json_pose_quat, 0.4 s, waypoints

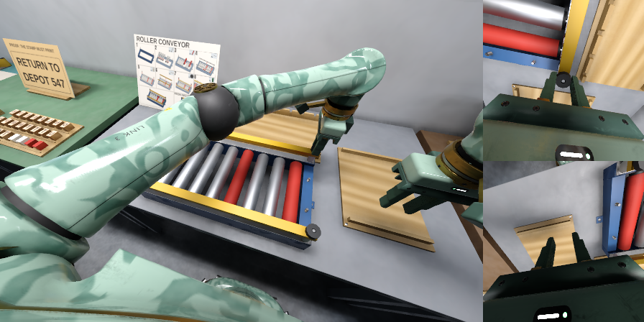R 400 -243 157, 1 -1 -100, 0 100 -1, 33. L 558 -94 118, 1 0 -100, 100 -3 1, 27. Base. Head 17 52. Camera 177 23 469, 59 18 -79, 30 -95 0
{"right": {"position": [0.400, -0.243, 0.157], "rotation": [0.004, 0.002, 1.000, -0.003], "gripper": 0.033}, "left": {"position": [0.558, -0.094, 0.118], "rotation": [0.002, 0.718, 0.696, 0.003], "gripper": 0.027}, "base": [0.000, 0.000, 0.000], "head": [0.302, 0.902]}

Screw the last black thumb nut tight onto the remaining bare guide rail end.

{"right": {"position": [0.399, -0.243, 0.157]}, "left": {"position": [0.557, -0.095, 0.119], "rotation": [0.002, 0.888, 0.461, 0.002], "gripper": 0.017}, "head": [0.300, 0.902]}
